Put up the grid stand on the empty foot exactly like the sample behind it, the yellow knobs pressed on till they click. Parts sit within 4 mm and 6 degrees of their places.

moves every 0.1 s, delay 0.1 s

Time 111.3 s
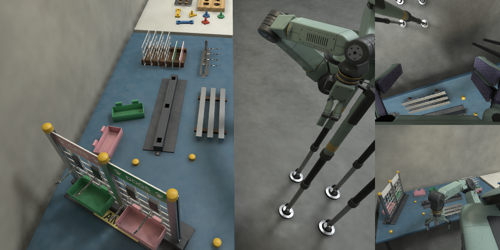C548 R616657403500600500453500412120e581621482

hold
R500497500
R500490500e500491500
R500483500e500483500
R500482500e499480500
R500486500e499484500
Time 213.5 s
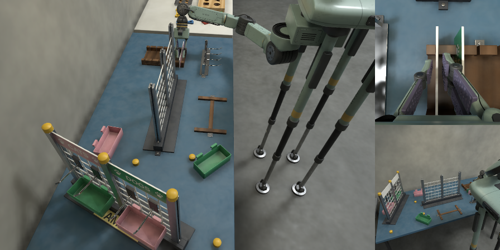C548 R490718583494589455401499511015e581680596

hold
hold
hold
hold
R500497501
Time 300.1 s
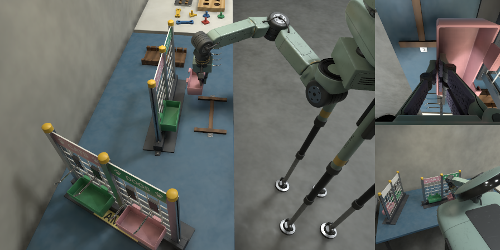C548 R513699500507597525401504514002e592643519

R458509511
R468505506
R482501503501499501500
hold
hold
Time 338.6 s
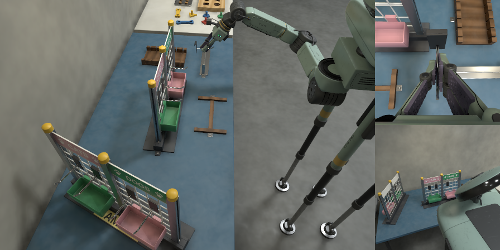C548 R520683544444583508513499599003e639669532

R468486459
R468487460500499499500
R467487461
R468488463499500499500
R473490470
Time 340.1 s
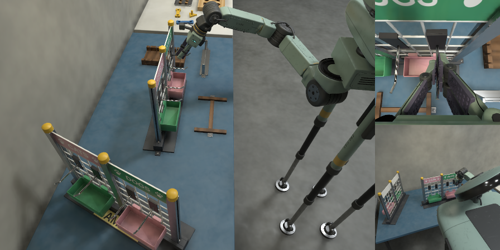C548 R491674515446584506512500599003e607655528

R499508501500500501500e500508501
R500508500500500502500e503510502
R500508500500500503500e507510503
R501505500e504507502
R501502500500500501500e502503501
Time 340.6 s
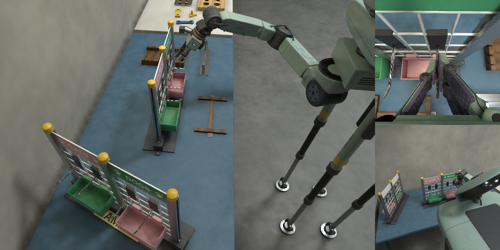C548 R490677515443582507511500599003e608659528

hold
hold
R500501500500500499514
hold
hold
R500500500
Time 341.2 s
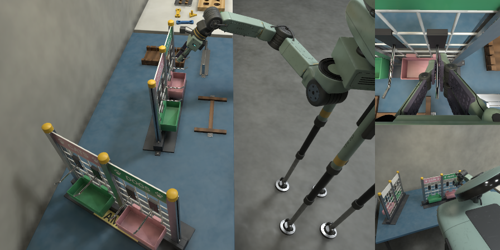C548 R491678515443582507512500599012e608659528

hold
hold
R501498500
R508489499
R517479498500500500540
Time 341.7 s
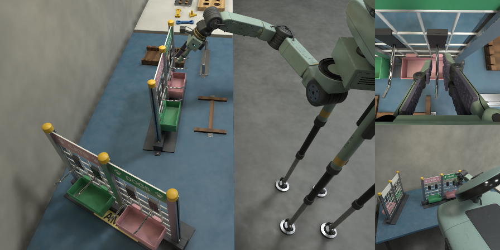C548 R491677515443582507512500599020e608659528

R526471497500500500540
R533468497500500500540
R538469496500500500540
R539471496500500500535
R534476496
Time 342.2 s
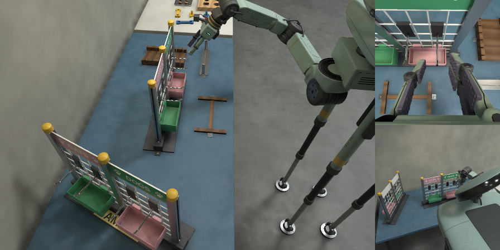C548 R507662513443582507512500599048e619653530

R526482497
R513491498
R504497500
hold
hold
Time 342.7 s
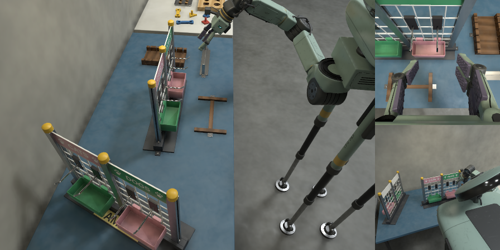C548 R516655512443582507512500599070e627650530

hold
hold
hold
hold
hold
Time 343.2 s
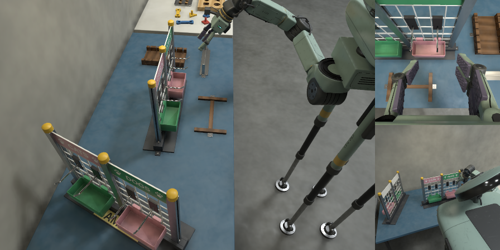C548 R516655512443582507512500599070e626650530

hold
hold
hold
hold
hold
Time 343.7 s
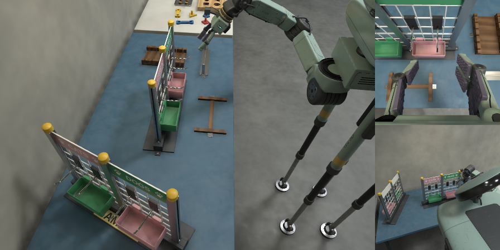C548 R516655512443582507512500599070e626650530

done
